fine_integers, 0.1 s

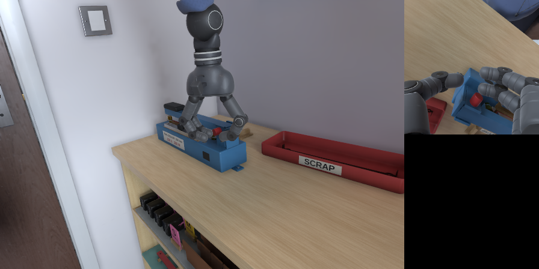R 645 -108 102, 0 0 -100, -43 90 0, 24, tips 0 -24 159, 15 22 160, -15 22 160. Camera 263 -570 339, 56 75 -35, 77 -62 -10
64472,-10822,10151,-6947,30636,53,2359,0,-2415,15858,1517,2185,15959,-1517,2204,15990

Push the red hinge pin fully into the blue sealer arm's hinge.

63000,-10902,10648,-6931,30657,67,2354,0,-2477,15866,1517,2183,15970,-1517,2127,15972
